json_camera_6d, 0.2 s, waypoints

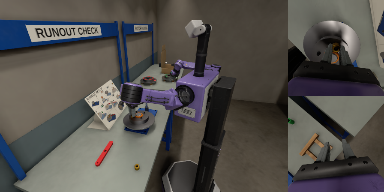R 303 -181 1531, -21 61 77, 86 -26 44, 40. L -87 137 1055, 5 90 43, -59 -32 74, 25. Base. Camera 1551, -4 -90 -43
{"right": {"position": [0.303, -0.181, 1.531], "rotation": [-0.471, -0.750, 0.465, 0.858, -0.265, 0.441], "gripper": 0.040}, "left": {"position": [-0.087, 0.137, 1.055], "rotation": [-0.807, 0.289, -0.515, -0.588, -0.323, 0.741], "gripper": 0.025}, "base": [0.000, 0.000, 0.000]}

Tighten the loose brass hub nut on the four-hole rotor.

{"right": {"position": [0.302, -0.181, 1.532], "rotation": [-0.471, -0.749, 0.466, 0.857, -0.265, 0.441], "gripper": 0.041}, "left": {"position": [-0.089, 0.137, 1.055], "rotation": [-0.998, 0.060, -0.031, -0.054, -0.434, 0.900], "gripper": 0.017}, "base": [0.000, 0.000, 0.000]}
